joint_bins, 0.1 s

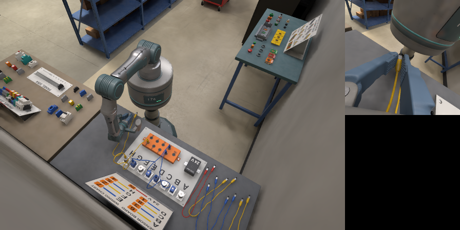R joints 37 72 102 -10 70 -4, 211 -189 54, -81 41 -43, 43 90 5, 12. Torso joints 400. Base. Camera 1019 -147 1254, -52 18 -84, 25 97 5

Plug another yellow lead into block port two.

128 119 134 128 127 128 1 128 128 128 128
